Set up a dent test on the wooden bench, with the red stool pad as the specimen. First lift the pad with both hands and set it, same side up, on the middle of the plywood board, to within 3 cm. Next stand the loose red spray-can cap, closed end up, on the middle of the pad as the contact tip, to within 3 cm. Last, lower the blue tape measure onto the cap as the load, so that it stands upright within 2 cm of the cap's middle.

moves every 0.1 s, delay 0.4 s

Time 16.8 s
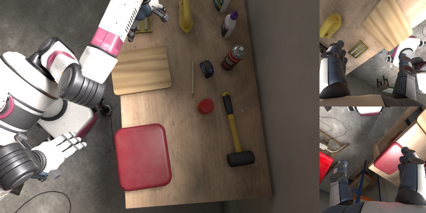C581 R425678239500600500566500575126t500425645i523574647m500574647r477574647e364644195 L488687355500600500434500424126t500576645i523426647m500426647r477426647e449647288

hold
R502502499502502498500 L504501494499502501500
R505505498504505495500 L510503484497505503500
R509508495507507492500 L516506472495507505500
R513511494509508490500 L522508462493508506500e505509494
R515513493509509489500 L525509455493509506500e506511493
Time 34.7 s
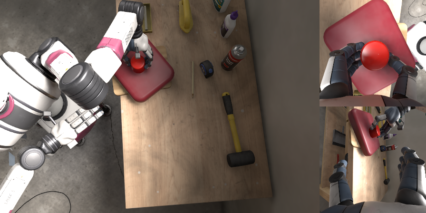C581 R437707277564541565548412508126t500425645i523574647m500574647r477574647e361672171 L479728333503591459400500493057t500541645i523472646m500467646r477474646e451648288

Lt500496500i500502500m500502500r500502500
Lt500501500i500499500m500499500r500499500
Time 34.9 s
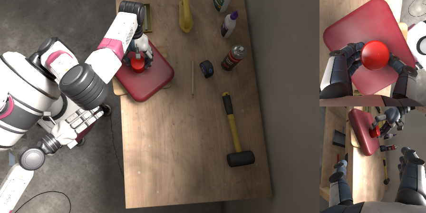C581 R437707277564541565548412508126t500425645i523574647m500574647r477574647e361672171 L479729333503591460400500493057t500541645i523472646m500467646r477474646e451648287

Lt500502500i500498500m500498500r500498500
Lt500503500i500497500m500497500r500497500
Lt500504500i500496500m500496500r500496500
Lt500511500i500482500m500488500r500482500
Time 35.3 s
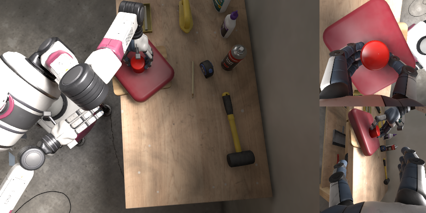C581 R437707277564541565548412508126t500425645i523574647m500574647r477574647e361672171 L479729333503591460400500493058t500542645i523472646m500466646r477474646e451648287

Lt500512500i500481500m500486500r500479500
Lt500507500m500489500
Lt500501500
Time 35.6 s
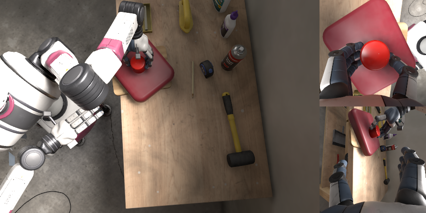C581 R437707277564541565548412508126t500425645i523574647m500574647r477574647e361672171 L479729333503591460400500493063t500544645i523469647m500464646r477471646e451648287

Lt500498500
hold
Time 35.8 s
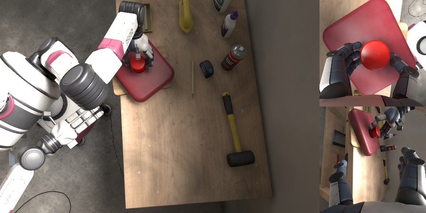C581 R437707277564541565548412508126t500425645i523574647m500574647r477574647e361672171 L479729333503591460400500493073t500549645i523461647m500458647r477463647e451648287

L500499500
L500495500
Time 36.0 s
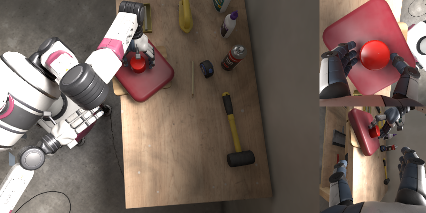C581 R437707277564541565548412508126t500425645i523574647m500574647r477574647e361672171 L479729333503591460400500493085t500554645i523452647m500451647r477452647e451648287

L500489500
L500479500e491494499
L502471500e489493499
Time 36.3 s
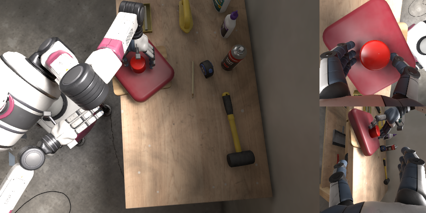C581 R437707277564541565548412508126t500425645i523574647m500574647r477574647e361672171 L479729333503591460400500493084t500552645i523450647m500450647r477450647e451648287

L515468500499498500500e494493503
L531471500497496499500e504496509
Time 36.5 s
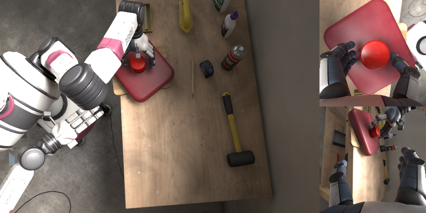C581 R437707277564541565548412508126t500425645i523574647m500574647r477574647e361672171 L479727333503591459400500493084t500552645i523450647m500450647r477450646e450648287

L546482500496494499500e516502513
L554494499496492499500e523507515
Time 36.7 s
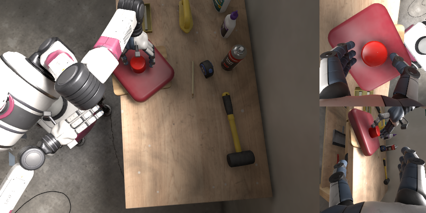C581 R437707277564541565548412508126t500425645i523574647m500574647r477574647e361672171 L479722333503591459400500493084t500552645i523450647m500450647r477450646e448647287

L557500499496491499500e526509518
L557501500495492498500e526510519
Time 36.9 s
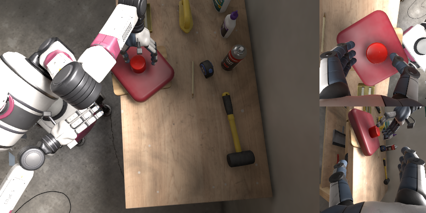C581 R437707277564541565548412508126t500425645i523574647m500574647r477574647e361672171 L483715333504591459400500491084t500552645i523450647m500450647r477450646e447645287

L558501500495492498500e526512520
L559501499496491498500e526513522
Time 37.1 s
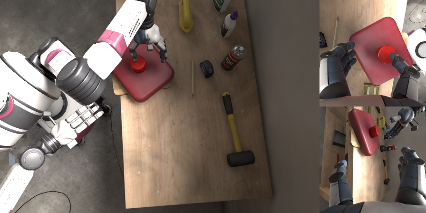C581 R437707277564541565548412508126t500425645i523574647m500574647r477574647e361672171 L493712333506590457401500486084t500552645i523450647m500450647r477450646e450645290

L559502499496491498500e524514521
L557502500496491497500e523514522
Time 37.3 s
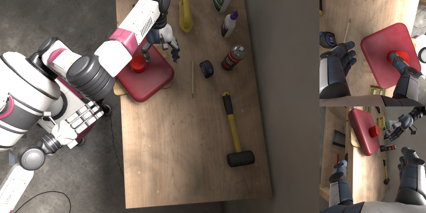C581 R437707277564541565548412508126t500425645i523574647m500574647r477574647e361672171 L505712333509589455402500480084t500552645i523450647m500450647r477450646e455647294

L555509501495491497500e523517522
L553518500495491498500
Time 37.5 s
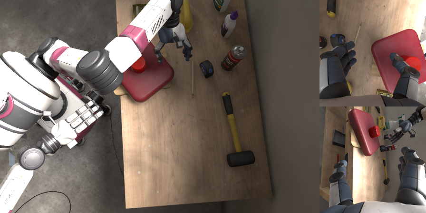C581 R437707277564541565548412508126t500425645i523574647m500574647r477574647e361672171 L517712333512587453403500475084t500552645i523450647m500450647r477450646e460650298

L544525499496492498500
L532524500497494498500
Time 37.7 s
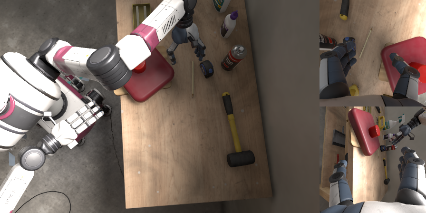C581 R437707277564541565548412508126t500425645i523574647m500574647r477574647e362672171 L530712333515586451405500470084t500552645i523450647m500450647r477450646e466653302

L518517501498496498500
L510511501
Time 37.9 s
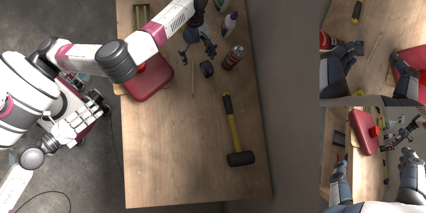C581 R437707278564541565547412508126t500425645i523574647m500574647r477574647e361671171 L541714333519584449407500464084t500552645i523450647m500450647r477450646e470656307

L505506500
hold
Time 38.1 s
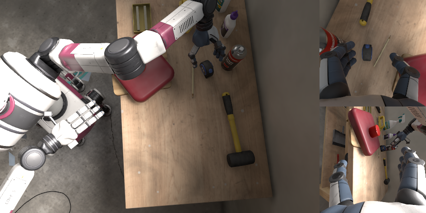C581 R438708277564541565548412508126t500425645i523574647m500574647r477574647e361672171 L549720333522583448409499460084t500552645i523450647m500450647r477450646e475661312

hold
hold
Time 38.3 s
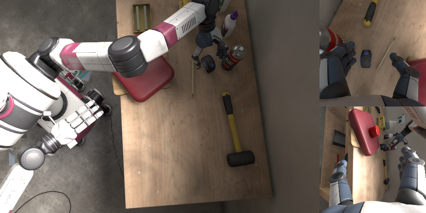C581 R437707278564541565547412508126t500425645i523574647m500574647r477574647e361672171 L552723333524582448409499458084t500552645i523450647m500450647r477450646e477663314

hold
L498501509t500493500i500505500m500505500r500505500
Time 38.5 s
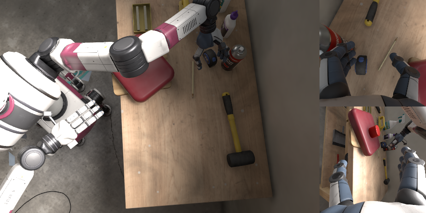C581 R437707277564541565548412508126t500425645i523574647m500574647r477574647e361672171 L553724333524582448409499457084t500552645i523450647m500450647r477450646e478664314

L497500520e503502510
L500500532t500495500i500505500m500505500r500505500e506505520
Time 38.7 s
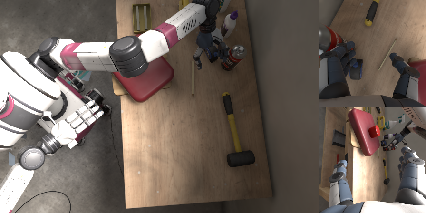C581 R437707277564541565548412508126t500425645i523574647m500574647r477574647e361672171 L553723333524582448410500457084t500552645i523450647m500450647r477450646e478664314

L505500537i500505500m500505500r500505500
L511500533t500499500
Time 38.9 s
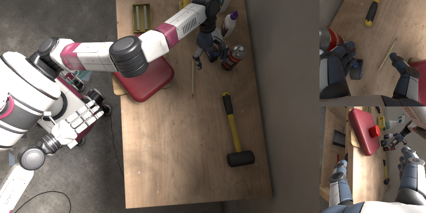C581 R437707277564541565548412508126t500425645i523574647m500574647r477574647e361672171 L553724333524582448410500457084t500552645i523450647m500450647r477450646e478664314

L515500524t500498500
L513501513t500497500m500501500
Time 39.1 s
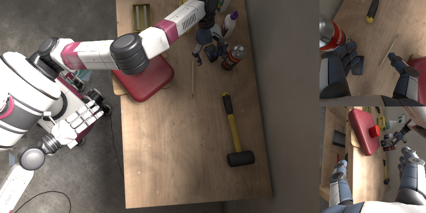C581 R437707277564541565548412508126t500425645i523574647m500574647r477574647e361672171 L552723339524582448410500457076t500547645i523454647m500454647r477454646e478664317

L508501507i500502500m500502500r500502500
Li500501500m500501500r500501500
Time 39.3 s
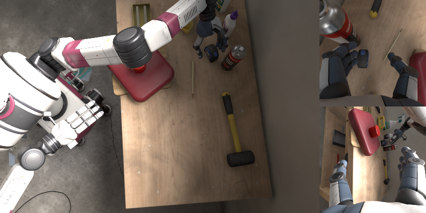C581 R437707277564541565548412508126t500425645i523574647m500574647r477574647e361672171 L554724347524582448410500457073t500547645i523456647m500456647r477456646e480666323

L501499501m500500501
Li500499500m500499500r500499500
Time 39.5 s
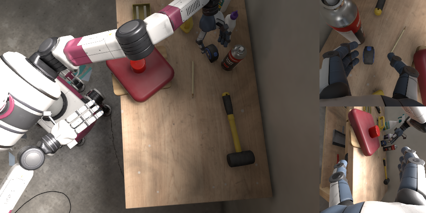C581 R437707277564541565548412508126t500425645i523574647m500574647r477574647e361672171 L557724351524582448409499458071t500546645i523458647m500458647r477458646e482668329

hold
hold
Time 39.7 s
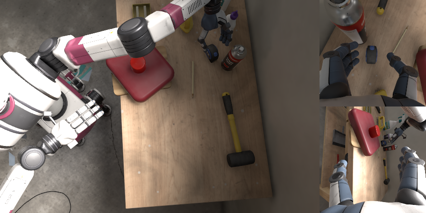C581 R437707277564541565548412508126t500425645i523574647m500574647r477574647e362672171 L558724352524582448409499458069t500545645i523458647m500458647r477458646e483669332

L501508501t500495500i500505500m500505500r500505500
L502517502
L502526502t500495500i500505500m500505500r500505500e506514499
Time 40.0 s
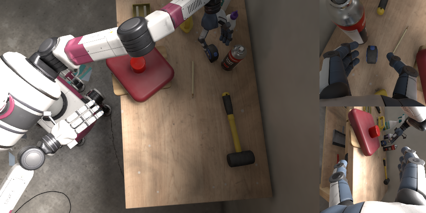C581 R437707277564541565548412508126t500425645i523574647m500574647r477574647e361672171 L558724352524582448410500457069t500544645i523458647m500458647r477458646e483669333

L501531501t500495500i500505500m500505500r500505500e506516497
L501530500t500495500i500505500m500505500r500505500e505514498
